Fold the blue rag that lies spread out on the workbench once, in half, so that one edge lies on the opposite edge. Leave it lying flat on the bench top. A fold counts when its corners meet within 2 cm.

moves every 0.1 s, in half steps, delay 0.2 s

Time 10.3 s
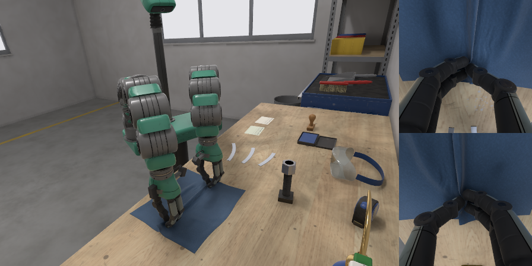C524 R472621377501600499581499441000t500491646i512504647m488504648e450543436 L503620418501600499420501559000t500508646i512497647m488496647e504549481

R514456494487500485500 L513456490488500483500m500511495
R522442491484500479500 L518440484485500478500
R528432483483500475500 L524432478483500475500
R534432477481500473500 L531430474481500473500
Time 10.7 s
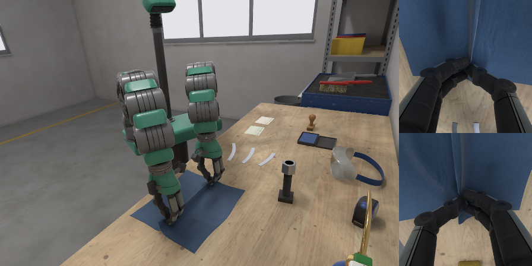C524 R474616376508600494580490441000t500492646i512503647m488504647e448537439 L505616416508600494420510559000t500508646i512498647m488497647e501545483

R541430472480500472500 L538432470480500472500
R546434469478500471500 L545436465480500472500
R547442465480500472500 L547442465480500472500
R546446464480500475500 L550448465480500475500
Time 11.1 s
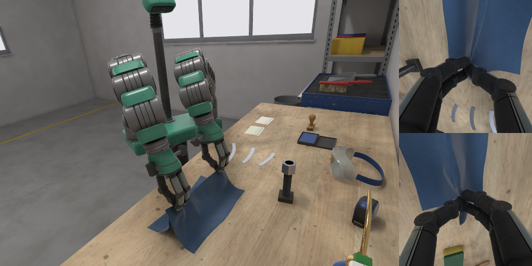C524 R482601371526594481576467444000t500492646i512503647m488504647e443528444 L512601410527594481424533556000t500508646i512498647m488497647e496539487

R542456468484500479500 L546458469484500479500
R532468473488500483500 L535470475488500483500e494498500
R519484483493500490500 L520482485493500490500e494494503
hold
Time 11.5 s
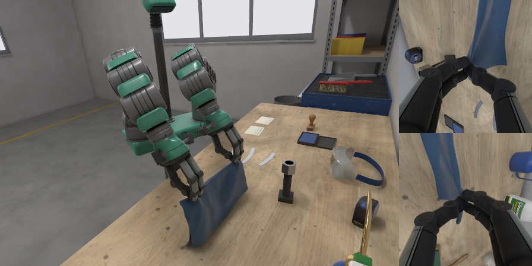C524 R492589363543585469568447450000t500492646i512503647m488504647e442525445 L523589403543585469432553550000t500507646i512498647m488497647e495539487

L500500500
hold
L500502500
hold
